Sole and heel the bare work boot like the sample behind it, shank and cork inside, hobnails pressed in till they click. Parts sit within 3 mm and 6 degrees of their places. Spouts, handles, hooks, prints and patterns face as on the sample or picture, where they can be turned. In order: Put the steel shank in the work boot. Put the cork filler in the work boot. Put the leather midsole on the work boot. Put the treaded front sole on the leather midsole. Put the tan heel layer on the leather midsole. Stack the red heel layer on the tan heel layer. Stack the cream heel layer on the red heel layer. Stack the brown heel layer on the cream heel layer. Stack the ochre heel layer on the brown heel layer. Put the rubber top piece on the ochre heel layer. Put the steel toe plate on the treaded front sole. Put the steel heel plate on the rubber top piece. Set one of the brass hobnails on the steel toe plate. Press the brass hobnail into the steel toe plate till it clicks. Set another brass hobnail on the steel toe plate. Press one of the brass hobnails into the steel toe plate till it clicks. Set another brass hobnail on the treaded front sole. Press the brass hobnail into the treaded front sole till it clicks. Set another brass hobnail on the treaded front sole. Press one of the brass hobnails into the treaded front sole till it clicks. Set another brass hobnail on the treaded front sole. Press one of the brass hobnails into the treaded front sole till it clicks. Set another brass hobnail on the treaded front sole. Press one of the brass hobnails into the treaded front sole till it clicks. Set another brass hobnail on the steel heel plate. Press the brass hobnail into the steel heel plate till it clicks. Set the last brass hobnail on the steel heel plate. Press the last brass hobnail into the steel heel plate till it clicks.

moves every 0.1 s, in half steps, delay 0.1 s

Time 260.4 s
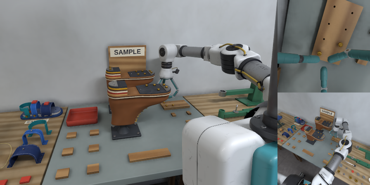C523 R537619492500600499499499400019t500484668i514508668m486508668e592540419

R497524507
hold
hold
hold
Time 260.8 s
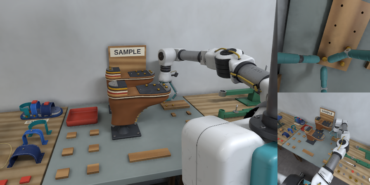C523 R537624494500600500498500400019t500484668i514508668m486508668e588544419

hold
R500512496
R501524494
R501528494
R500520496
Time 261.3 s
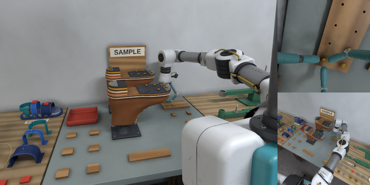C523 R537626494500600500498500400019t500484668i514508668m486508668e588545419

R500510496
hold
R500502496
hold
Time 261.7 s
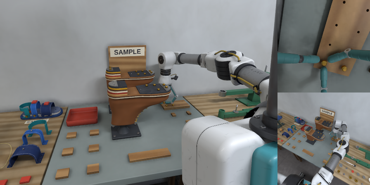C523 R537628494500600500498500400019t500484668i514508668m486508668e588547419

Rt500505500i495497500m504497500
hold
Rt500505500i495497500m505497500
Rt500505501i495497500m505498500
Rt500501500i498499499m502499499
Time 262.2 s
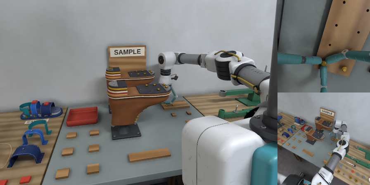C523 R537628494500600500497500400009t500489667i509505668m490506668e588547419

Rt500501498i497498497m503498497
hold
Rt500501499
hold
hold
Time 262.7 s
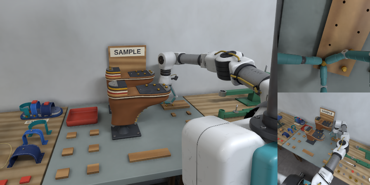C523 R537629494500600500498500400008t500489666i509505667m490505667e588547419

R500490496
R500482496
R501470494
R501460487
R502450475500498500500e518468499
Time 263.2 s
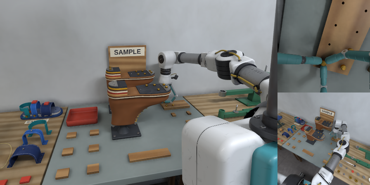C523 R537627493500600500498500400008t500489667i509505667m490505667e589546419

R499440461
R493426440500496500500
R485412424500496500500
R476400414
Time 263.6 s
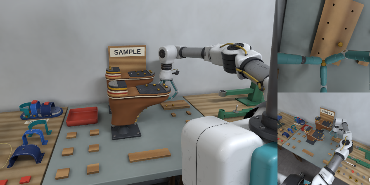C523 R537618488500600501499501400008t500489667i509505667m490505667e595538418

R468396408
R461396407
R457396408
R456396409
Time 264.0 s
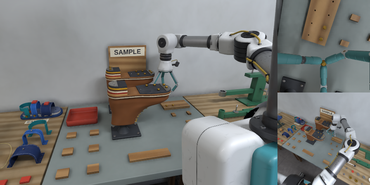C523 R532601474500600501500501400008t500489667i509505667m490505667e602527416

R455398407
R454402404498502499500e492444479
R452408399
R452420393
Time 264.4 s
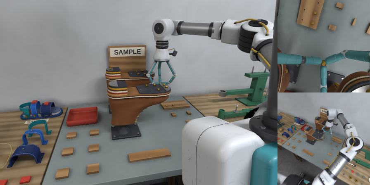C523 R525585459500600501500501400008t500489667i509505667m490505667e602518412

R450436383498502499500
R453458376
R455476376
R461496388497502501500
